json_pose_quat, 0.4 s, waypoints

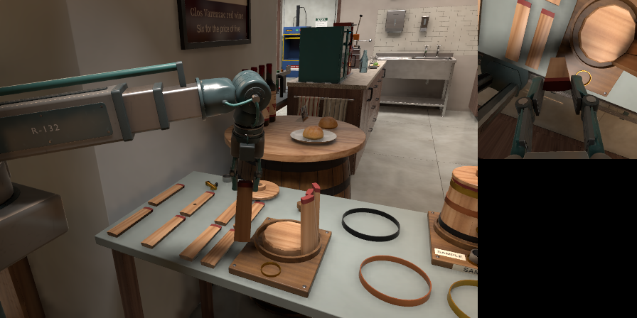R 412 -416 223, 14 13 -98, 39 -92 -7, 35. Base. Camera -225 -718 557, 84 42 -36, 44 -90 -2
{"arm": {"position": [0.412, -0.416, 0.223], "rotation": [0.053, -0.975, -0.198, -0.081], "gripper": 0.035}, "base": [0.000, 0.000, 0.000]}

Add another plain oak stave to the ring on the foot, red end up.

{"arm": {"position": [0.411, -0.527, 0.219], "rotation": [0.043, -0.955, -0.255, -0.147], "gripper": 0.026}}
